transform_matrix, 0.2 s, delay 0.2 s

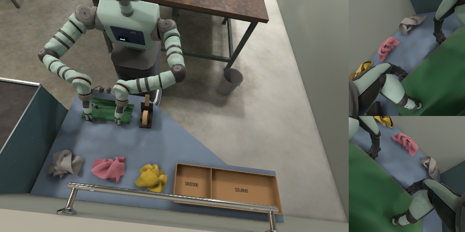R 601 -111 18, -12 7 -99, 99 0 -12, 64, tips 12 2 105, 18 77 106, 4 80 105. L 601 35 19, -12 -7 -99, -99 0 12, 62, tips 12 -2 105, 18 -77 106, 4 -77 106. Base. Camera 961 297 875, -44 5 -90, -12 99 11
right matrix: 0.008 0.992 -0.123 0.601 0.998 0.000 0.068 -0.111 0.068 -0.124 -0.990 0.018; gripper: 0.064; thumb: 0.012 0.002 0.105; index: 0.018 0.077 0.106; middle: 0.004 0.080 0.105
left matrix: 0.012 -0.992 -0.124 0.601 -0.997 -0.004 -0.072 0.035 0.071 0.124 -0.990 0.019; gripper: 0.062; thumb: 0.012 -0.002 0.105; index: 0.018 -0.077 0.106; middle: 0.004 -0.077 0.106
base: 0.000 0.000 0.000

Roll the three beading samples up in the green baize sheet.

right matrix: 0.003 0.998 -0.062 0.602 0.998 0.001 0.066 -0.111 0.066 -0.062 -0.996 0.015; gripper: 0.066; thumb: 0.012 0.001 0.105; index: 0.018 0.078 0.106; middle: 0.004 0.079 0.105
left matrix: 0.008 -0.998 -0.062 0.602 -0.997 -0.003 -0.074 0.035 0.074 0.063 -0.995 0.020; gripper: 0.066; thumb: 0.013 0.000 0.105; index: 0.018 -0.078 0.106; middle: 0.003 -0.079 0.105
